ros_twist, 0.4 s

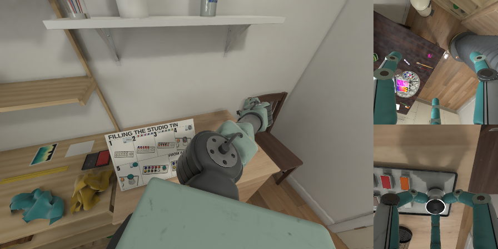R -155 -795 34, 1 -2 -100, -100 -2 -1, 33, tips 0 -25 132, 21 12 132, -21 12 132. L 398 390 466, 0 0 -100, 0 -100 0, 142, tips 0 82 147, 71 -41 147, -71 -41 147. Base. Head -74 42. Camera 44 -82 684, 20 -71 -67, -96 -27 0

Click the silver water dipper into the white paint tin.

right_twist: {linear: {x: -0.003, y: 0.000, z: -0.016}, angular: {x: 0.00, y: 0.00, z: 0.00}}
right_gripper: {position: 0.019}
right_thumb: {thumb_x: 0.000, thumb_y: 0.000, thumb_z: 0.000}
right_index: {index_x: 0.000, index_y: 0.000, index_z: 0.000}
right_middle: {middle_x: 0.000, middle_y: 0.000, middle_z: 0.000}
left_twist: {linear: {x: 0.000, y: 0.000, z: 0.000}, angular: {x: 0.00, y: 0.00, z: 0.00}}
left_gripper: {position: 0.142}
left_thumb: {thumb_x: 0.000, thumb_y: 0.000, thumb_z: 0.000}
left_index: {index_x: 0.000, index_y: 0.000, index_z: 0.000}
left_middle: {middle_x: 0.000, middle_y: 0.000, middle_z: 0.000}
cmd_vel: {linear: {x: 0.000, y: 0.000}, angular: {z: 0.000}}
head: {pan: 0.00, tilt: 0.00}
